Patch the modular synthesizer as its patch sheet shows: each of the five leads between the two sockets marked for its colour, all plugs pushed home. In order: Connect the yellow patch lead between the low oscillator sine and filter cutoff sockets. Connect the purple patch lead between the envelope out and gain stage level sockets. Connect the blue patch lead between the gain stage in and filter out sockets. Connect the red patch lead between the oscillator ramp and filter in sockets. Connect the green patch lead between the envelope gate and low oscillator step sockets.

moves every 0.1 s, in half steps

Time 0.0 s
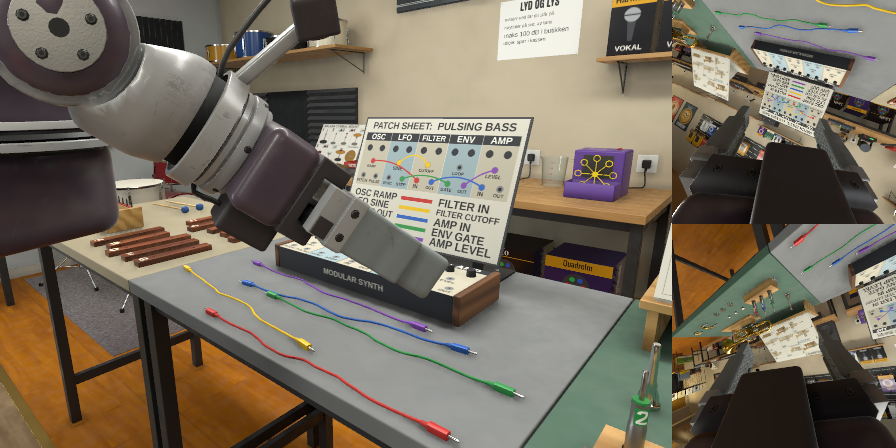C514 R511528330574558533465491593094e461426318 L432509444582553522459526588094e373413413

R498498501
B505500495
L498498501 B517499483
R503500503 B533498468
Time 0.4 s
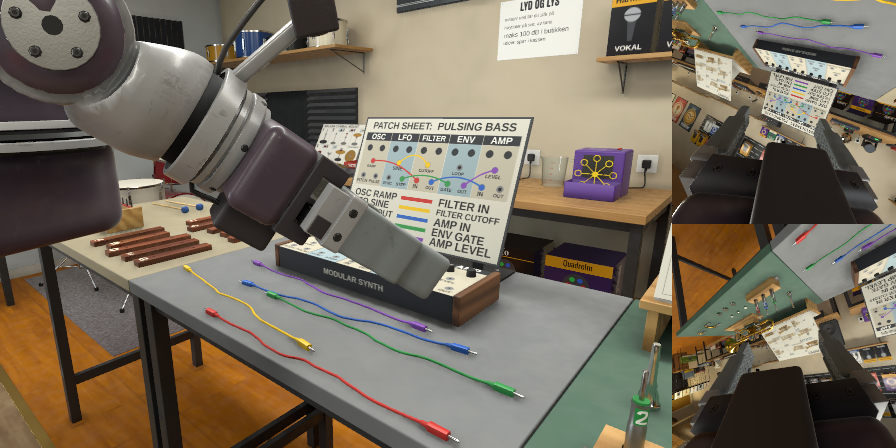C514 R512527329576558531468491594094e462426320 L437508445583552520463526589094e376413416

B546497457
B551497451
B551496451
L497498494 B543497458
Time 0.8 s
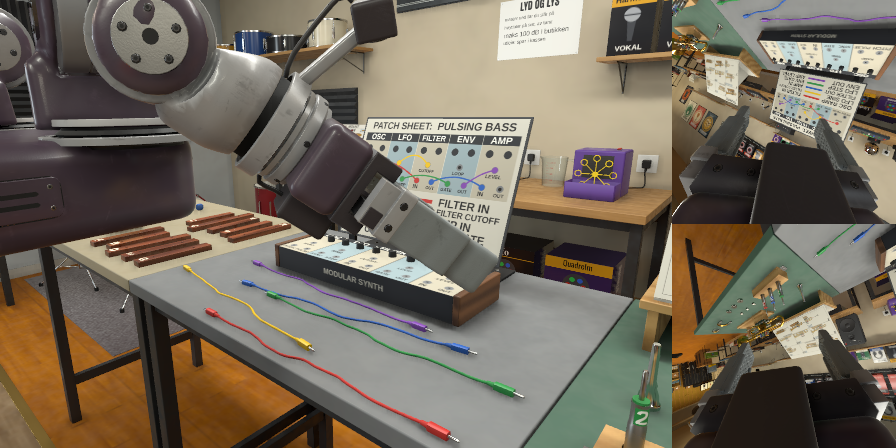C514 R523528332579559519482492598094e469426327 L464509458584553507475527593094e398413435

B530498471
B514499486
hold
hold
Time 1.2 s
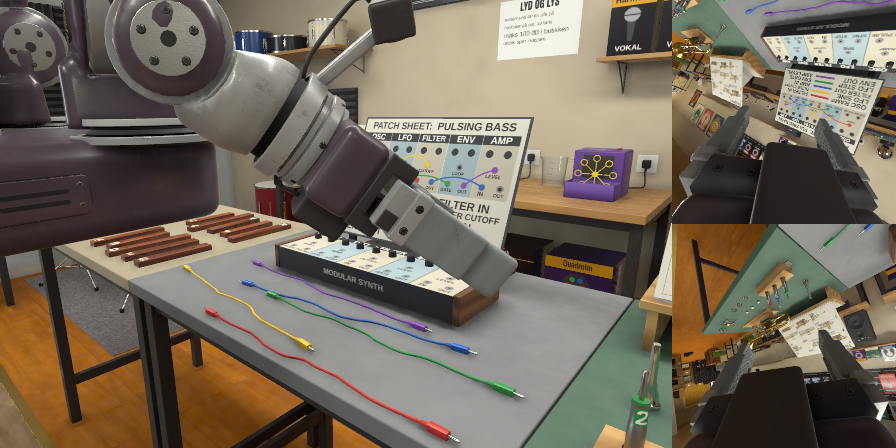C514 R524528330580558517486491599094e472426329 L471509458585553504479526594094e407413440

hold
R502500507
hold
hold
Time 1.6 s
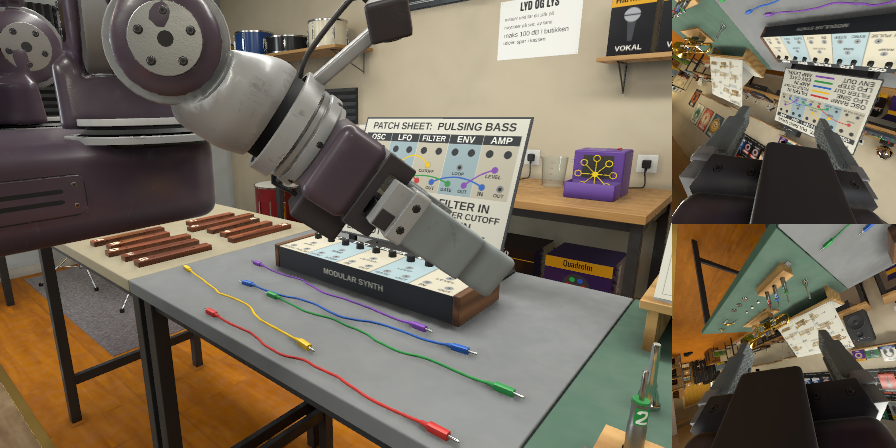C514 R524528331579558517486491599094e472426330 L471509459585553504479526594094e407413441

hold
hold
R502506507504500508500 L479512514494496505500
R511518519505500519500e528490506 L459530534486492512500e499502514
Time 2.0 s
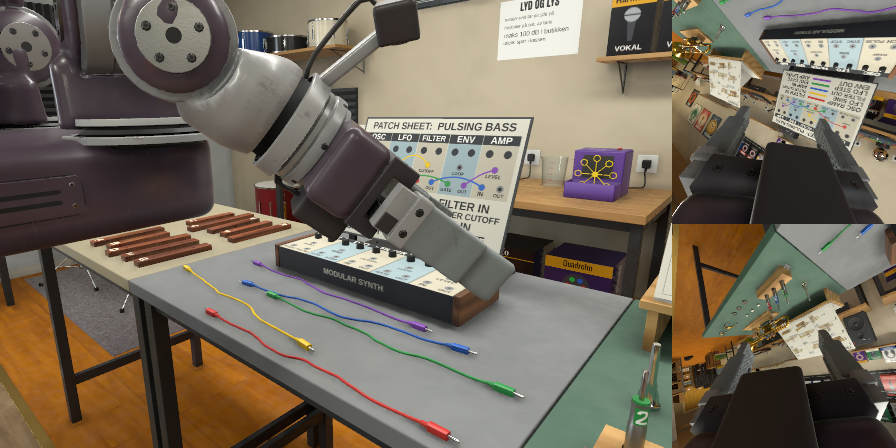C514 R525529331577562518486489598094e473426330 L468511460583555504476529593094e407413442

R519530535506502535500e547482521 L440550552476486522500e485514539
R523538548508504549460 L427562562465478531460
R527542564502512560460 L419570566461468541460
R527546576497520566460 L417574565462458546461
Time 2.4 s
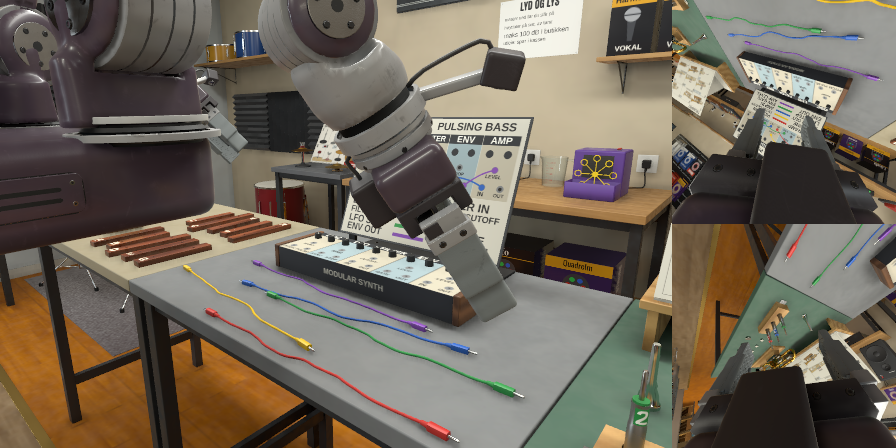C514 R531538343549586515499483598094e485422339 L452524473567574501452542577043e404416452

R518542588488526564500 L422572561466452550500
R510540594480530558460 L427566555472448549500
R501538600476532547486 L435560548480446548500
R490536601475532536500 L438558543488446544500
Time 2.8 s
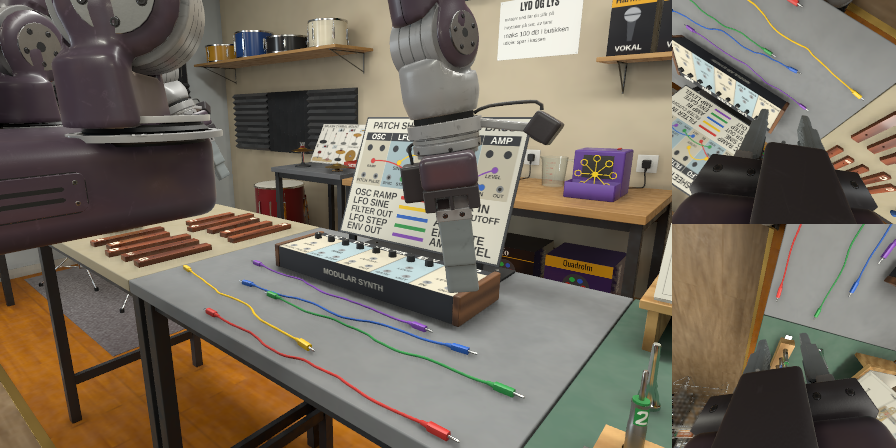C514 R533547365512599494527503596044e499425360 L438539485536593505415531543043e406419462

R476534600473530525500e524546602 L444554540497446540500
R467532598472528516500e520548604 L447550535502446540500
R459534592474526508500 L453546532507446536500
R451534589477524497500 L457544530514448531500
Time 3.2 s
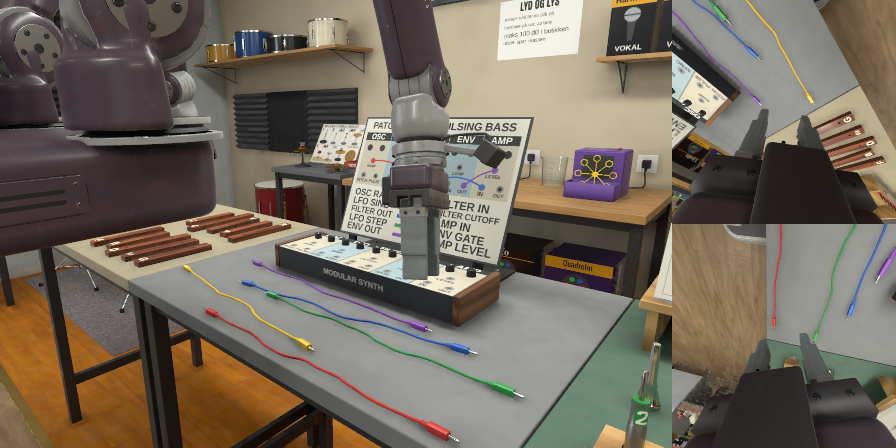C514 R525555387499596471546526585044e502435383 L427551493507599515400506505043e413426467

R441534583480520490500 L458544525519450528500
R433536577484518485500 L459544524522452524500
R428538570489518479500 L463544525526452522500
R424540565492518471500 L468544525529454518500
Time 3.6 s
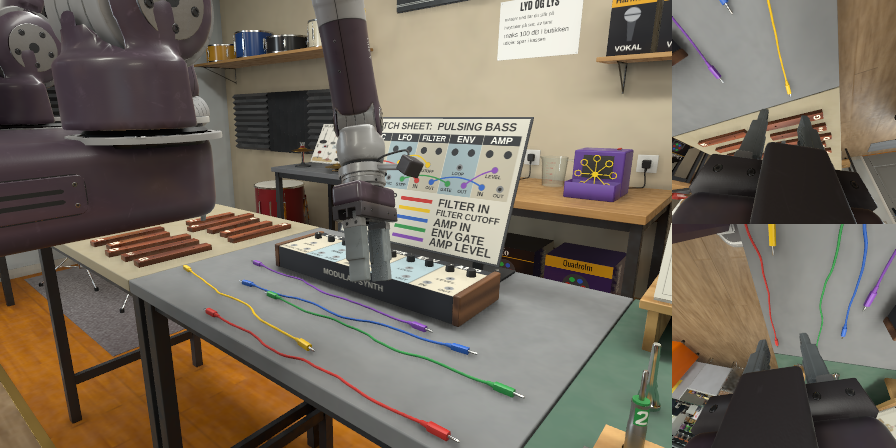C514 R510563404508591459562528573044e492445402 L419561499482594528405492469043e415440463

R420544554497516468500 L469546524533458516500
R414548545503514464500 L468550521536462513500
R412552535507514462500 L472556519538464509500
R419556526508512463500 L475560516535468507500
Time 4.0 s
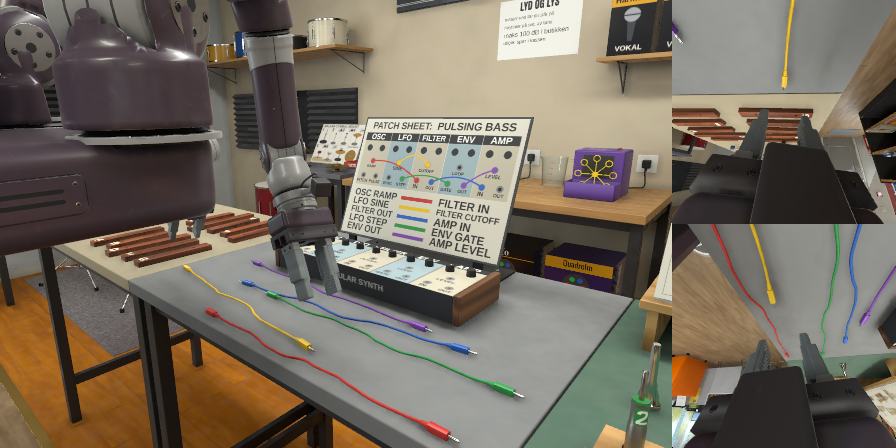C514 R491573414528586458575507565044e473456414 L413573504465583543419496441043e418458460

R449554514506508476500 L483556512525480504500
R479546504505502491500 L489546507
R497528498 L497526500
R501510496 L500506497503500500500
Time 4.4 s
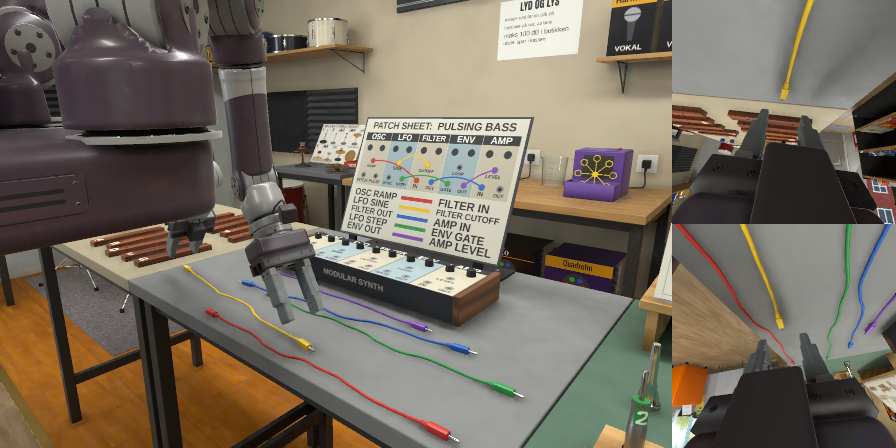C514 R486581415534584459577500564044e464466418 L411581506461579547423499437043e420470461

hold
L500498497
hold
hold
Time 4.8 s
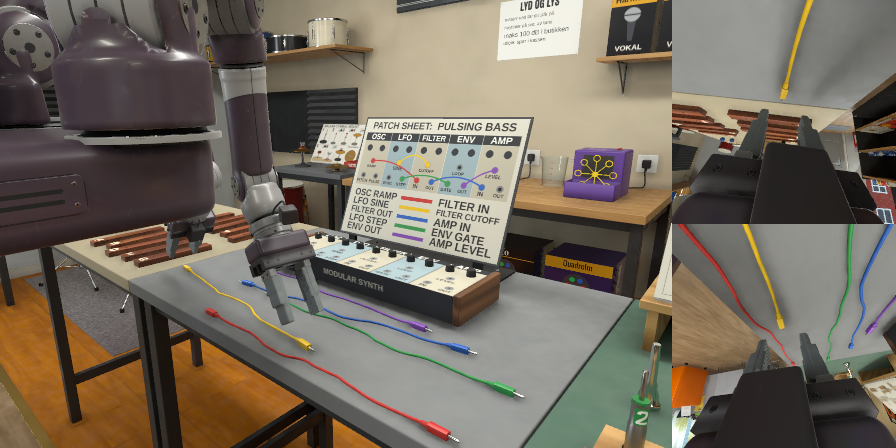C514 R486581415534585459577500564044e464466418 L411581506461579547423500436043e420471461

R501498498
L502496497
hold
R500498497
hold
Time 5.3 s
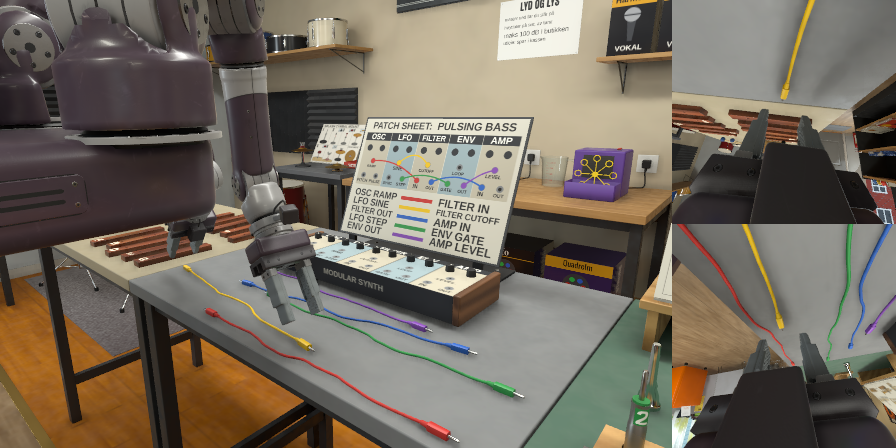C514 R486581415534585459577500564044e464466418 L411581506461579547423500436043e420470461

hold
R498520496500502500473 L508518493500502500473
R498540493 L516534489
R499530494 L512524491
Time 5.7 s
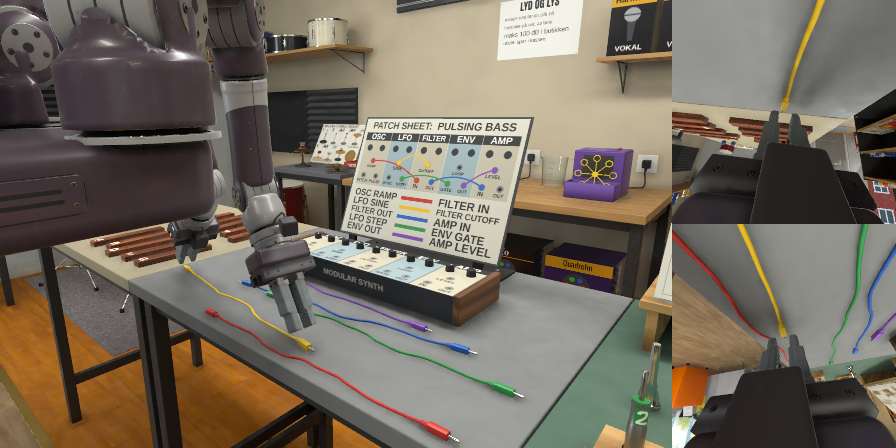C514 R486587414534584458578500563017e464470419 L413586505461579548422500437016e422474461

R500510497 L505508496
R498510499 L500508497
R497518498 L498516496
R498516499 L500516497
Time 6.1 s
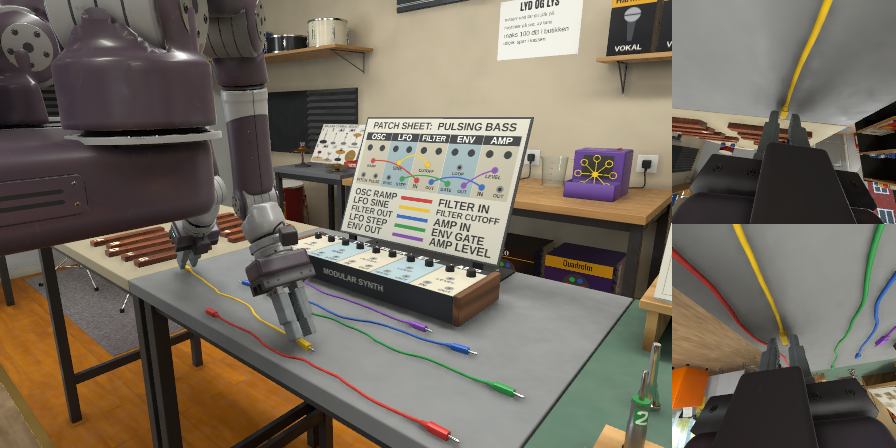C514 R485590414534585459578500563017e464474419 L413589505461579547422500437016e422477461

R500510500 L501510498
R501508498 L501506498
R500506497 L500504497
hold
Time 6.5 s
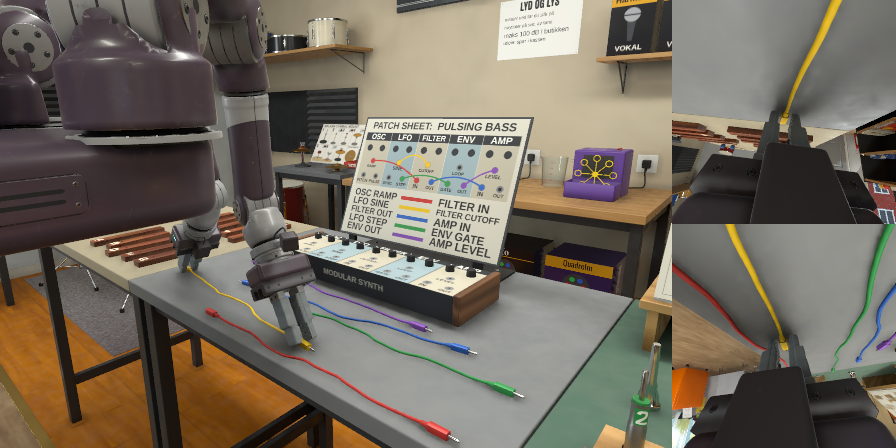C514 R485592415534585459578500563017e464476420 L413591505461579548422500437016e423479461

hold
hold
R500498497500500500483 L498498499500500500483
hold
hold
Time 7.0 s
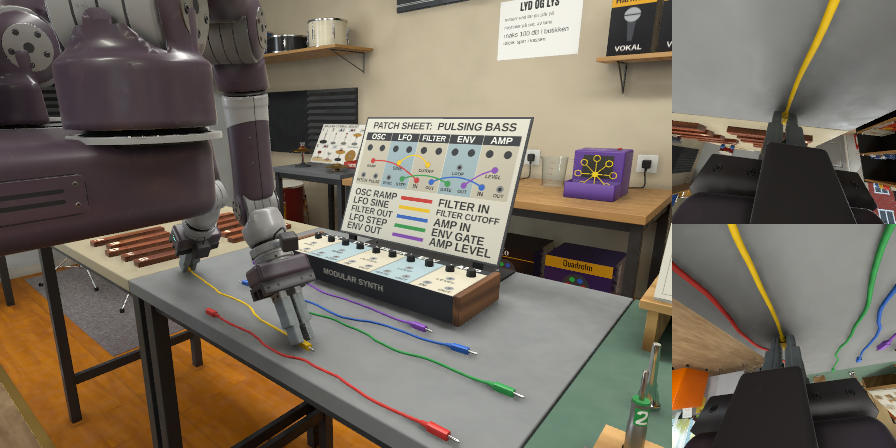C514 R485591414534585459578500563009e464476420 L413591505461579547422500437008e423479461

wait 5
L500498497
hold
hold
R501474498502500501500 L504474495500498497500
R503448502508504503500 L509448495499494492500
R510432510522512507500 L522430492494484478500
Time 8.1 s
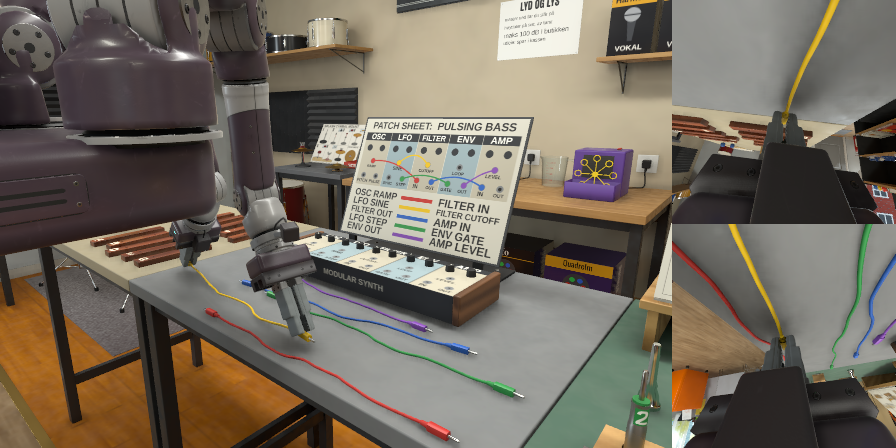C514 R486586415532586461578499562009e465470418 L414585505463581547423502436008e422473460

R515426519535520510500 L537424488489472461500
R521432529541524512500 L551432484488466450500
R524446534544526512500 L556444483489466449500
R528456539547524511500 L565454485492468448500
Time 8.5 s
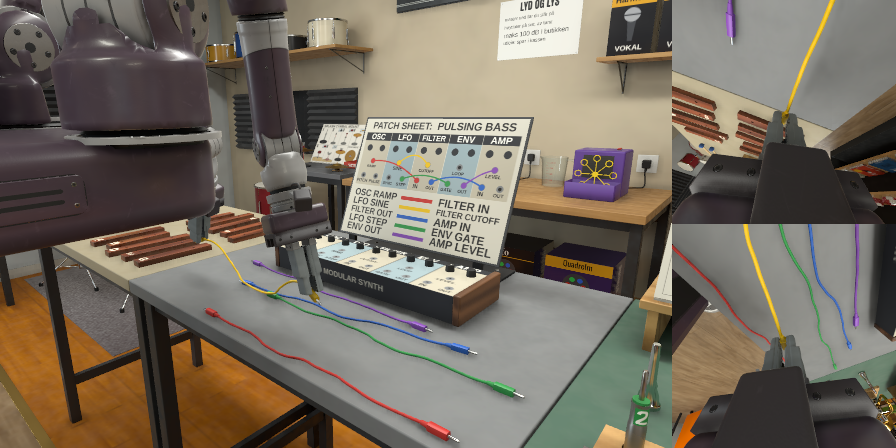C514 R490572421520597485588489547009e473450407 L424571501484593534443520420008e417455459

R530460546548524510500 L572460482490468447500
R531466552551524509500 L580466481492468445500
R533470556554524509500 L586470481492468445500
R536474561555524510500 L592474480489468446500
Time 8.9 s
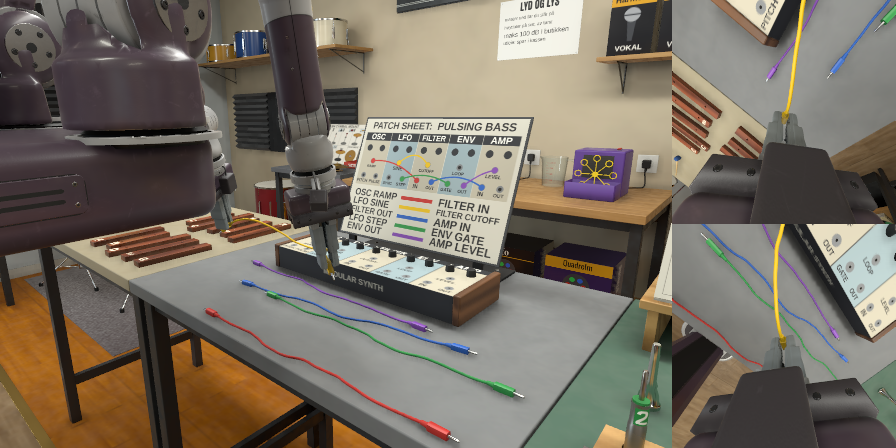C514 R497564433512597520596483524009e478444397 L441564498513595528474531408008e415448456

R537478564554524512500 L596480481487470445500
R537486569553524510500 L599486483486470446500
R538490572553524510500 L601490484485468445500
R536494571551524509500 L601494487486468446500
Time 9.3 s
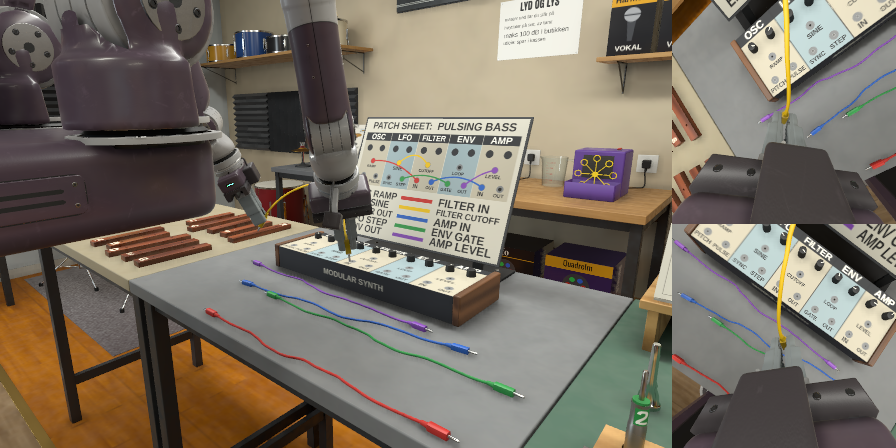C514 R505561448511584553599487500009e485448395 L462561494543587525508524403008e417449455

R536498574551524509500 L600500489486468446500
R537504577549524505500 L600506492488468447500
R537512579545522504500 L604512497491468450500
R536522584536518503500 L603520504495474461500
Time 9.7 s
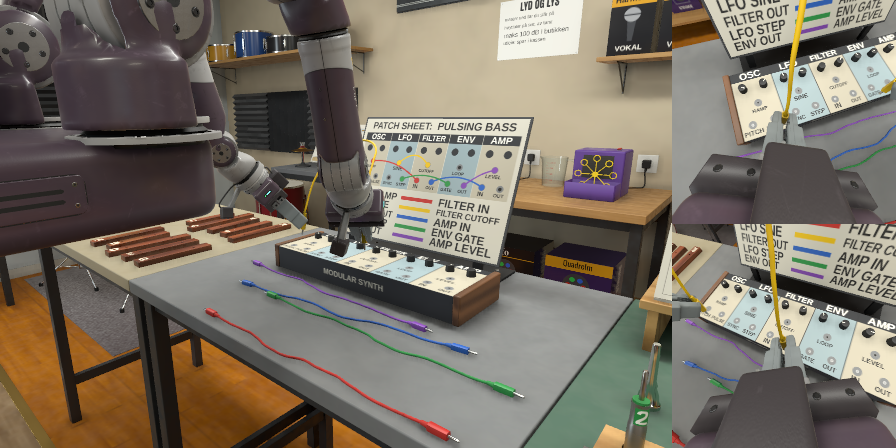C514 R514562465518561577598497480009e489462399 L485563493566569531537506407008e424461454

R533530581524512501500 L595526511498482473500
R522530563512506501500 L574526512499490484500
R511524541503502500500 L545520510
R502512520 L519508505
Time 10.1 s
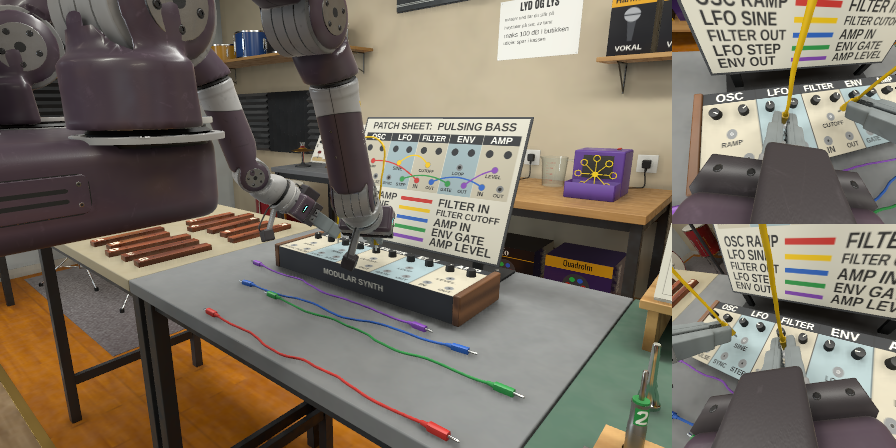C514 R520568480522552582597500474009e490475405 L502569495571560536545500411008e432474453

R496504505 L504500501
hold
hold
hold
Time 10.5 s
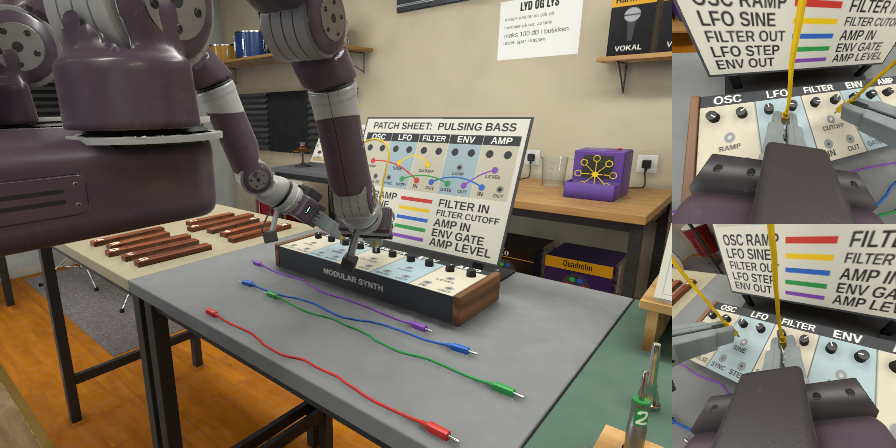C514 R519569480522552582597500474009e490476406 L503569495571560536545500411008e433475454

hold
hold
R497500500 L497498500
hold
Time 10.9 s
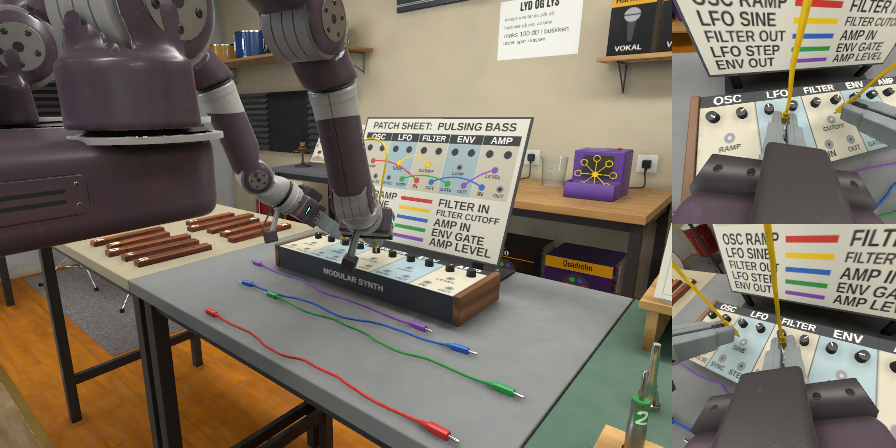C514 R519569481522552582597500474009e490477406 L503569496571560536545500411008e433475454

hold
hold
R492502494 L501502488
R489506489 L502506481
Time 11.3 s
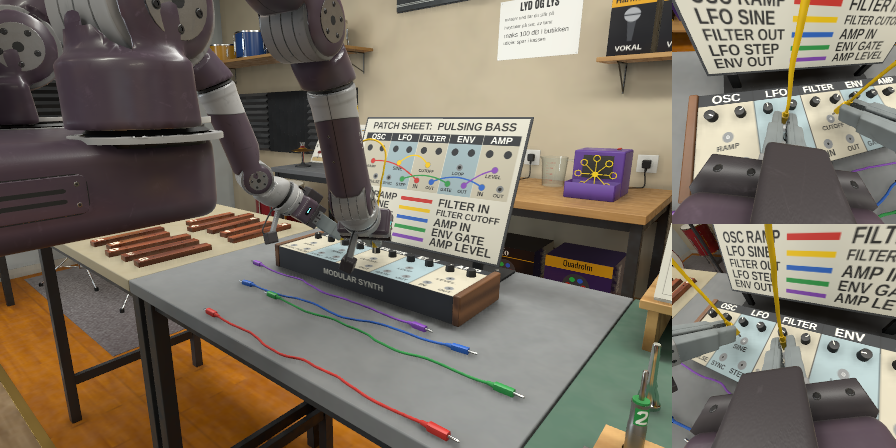C514 R518570480522552582597500474009e490477406 L503570495571560536545500411008e433475453

R492508491 L501506486
R495508496 L499506494
R498508499 L498508499
R500508500 L498508499
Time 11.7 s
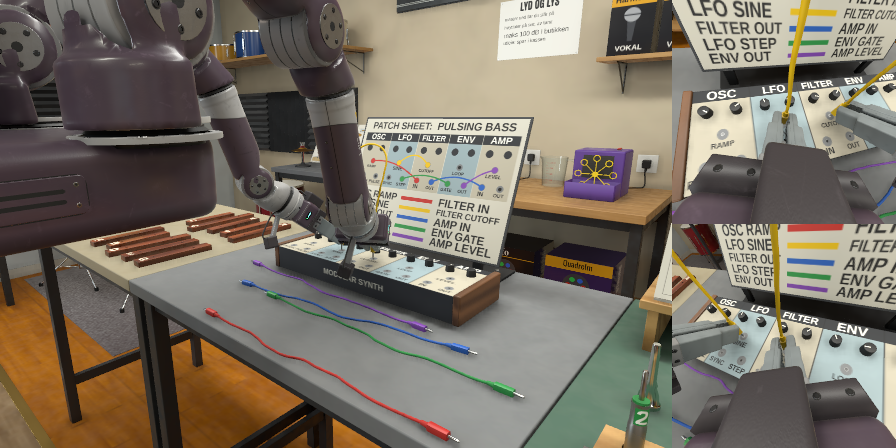C514 R518572480522552582597500474009e490478406 L503572494571560536545500411008e434476453

R500506500 L500508497
R498506499 L500506497
L498504499
hold
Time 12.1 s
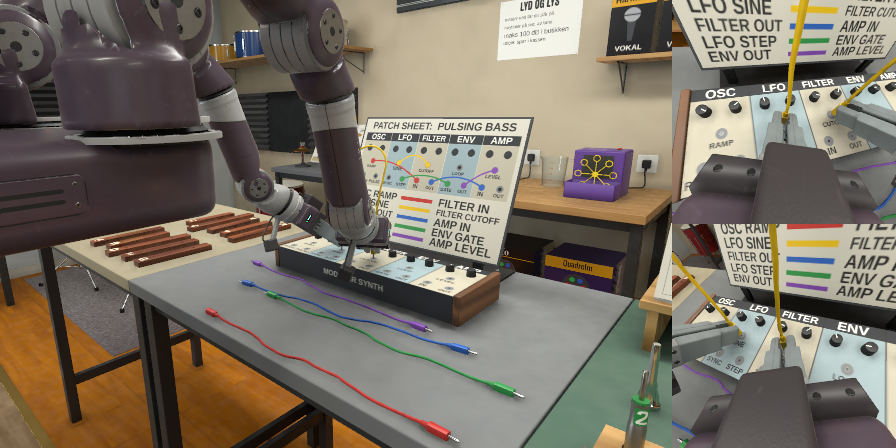C514 R518573480523552582597500474009e490480406 L503573494571560536545500411008e434478453

hold
R497510498 L497510498
R498518496 L497518498
R498522496 L497522498
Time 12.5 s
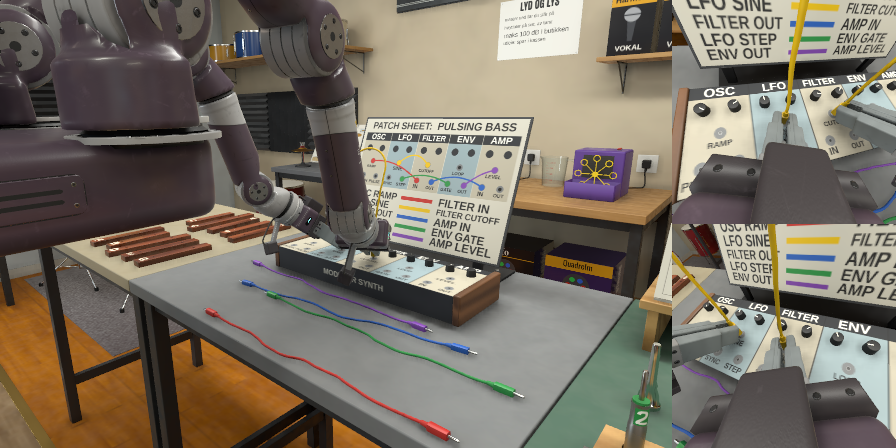C514 R518574480522551583597500474009e490481407 L503574494572559537545500411008e434479453

R496522495 L495522496
L495522496
L497518498
R498504499 L497504498
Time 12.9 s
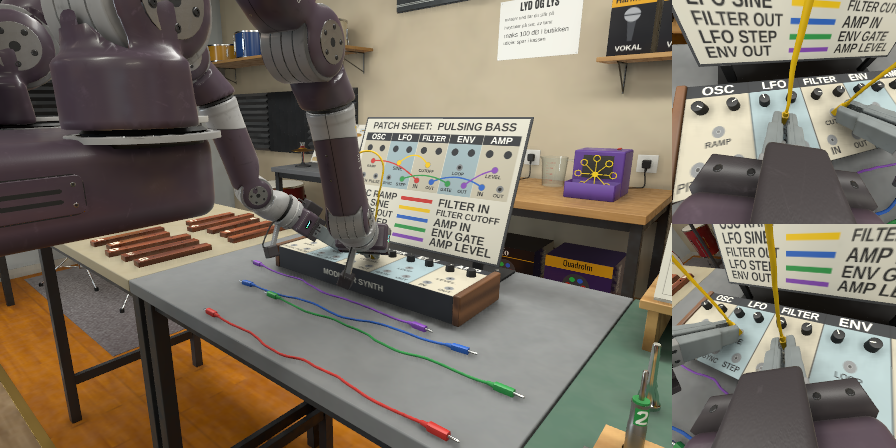C514 R518576479523551583597500474009e490483407 L503575494572558537545500411008e434481453

R498498499 L498498496
hold
R498500499 L498500496
hold
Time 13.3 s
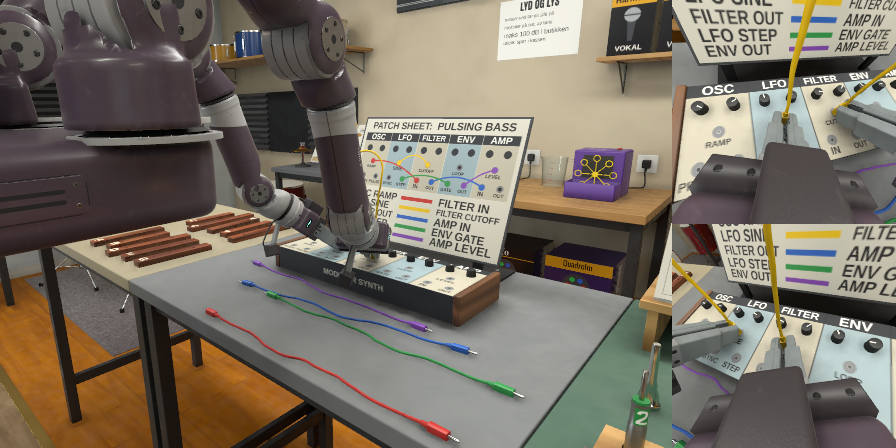C514 R518576480522552582597500474009e490482407 L503575494571560537546500411008e434480453

hold
hold
hold
R498500499500500500510 L497500498500502500510
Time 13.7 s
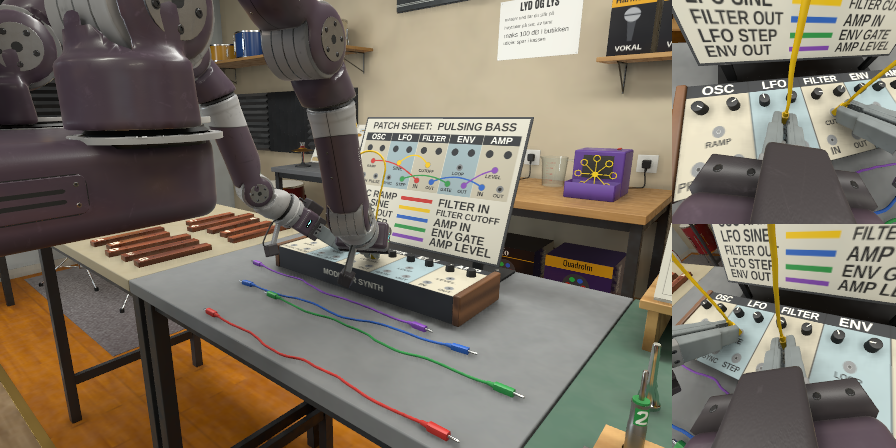C514 R518576480522552582597500474009e490482407 L503575494571560537545500411011e434480453

R498500499500500500507 L497500498500502500507
hold
L501498498
R496496495 L497496498
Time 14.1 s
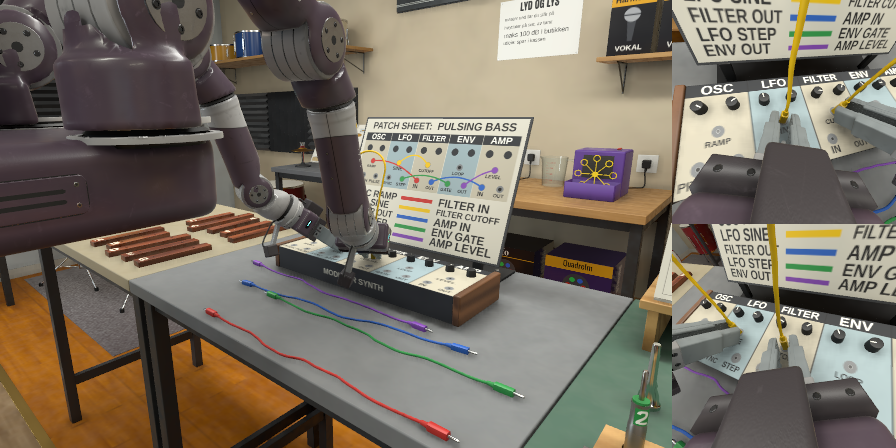C514 R518576479522552582597500474016e490482407 L503576493572560536545500411015e434480453

R493486477 L477486490
R490476451 L453476482499500502500
R486468423494496498500 L427468476499504507500
R488464405482492497500 L408464479502510517500
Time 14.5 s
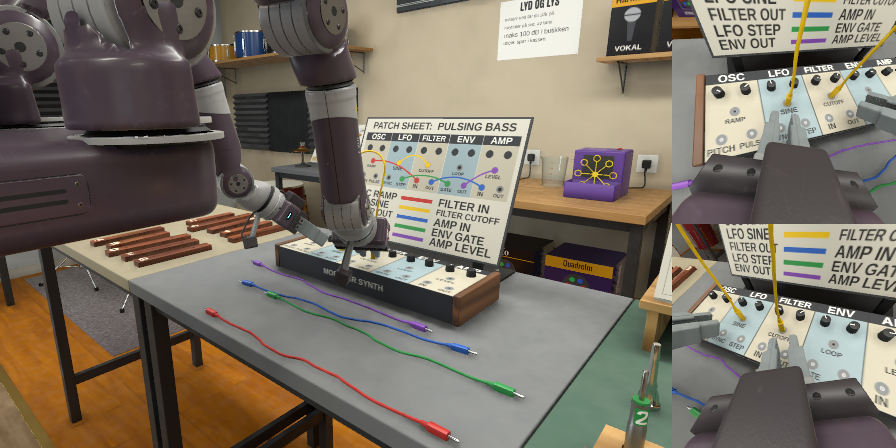C514 R516571467521555581597498476016e490475402 L491570490570563534543502410015e430472452

R495470402468484493500 L405470489505522532500
R501480407456476488516 L407480499507530546516
R509488416448474485500 L415488508510532553500
R513492424442474483500 L423492514513532555500
